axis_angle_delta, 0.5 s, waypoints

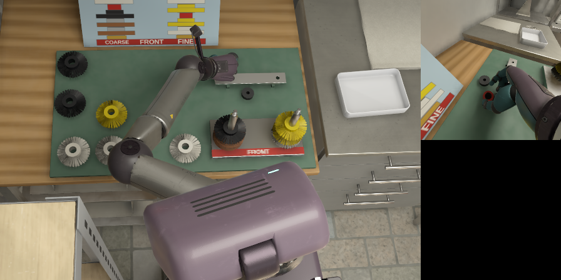R 666 -9 56, 50 -1 -87, -1 -100 0, 25, tips 15 19 124, 15 74 125, 6 44 74, -10 40 66, -22 39 59. Base. Camera -134 249 1411, 37 -13 -92, -15 -99 8

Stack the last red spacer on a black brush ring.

position: -0.1 0.0 -3.1; gripper: 2.5; thumb: 0.0 0.0 0.0; index: 0.0 0.0 0.0; middle: 0.0 0.0 0.0; ring: 0.0 0.0 0.0; little: 0.1 0.0 0.0
base: 0.0 0.0 0.0
